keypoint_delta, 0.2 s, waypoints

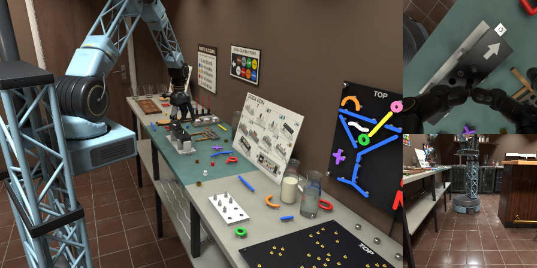R -115 533 1490, 0 100 0, 47 0 88, 4, tips 0 -16 158, 30 95 176, 0 12 160, -30 95 176. Base. Camera 1554, 0 37 93, 100 0 0

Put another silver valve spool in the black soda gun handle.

R500508500502501507498500499t500504499i500500500m500495497r500500500 B500500500
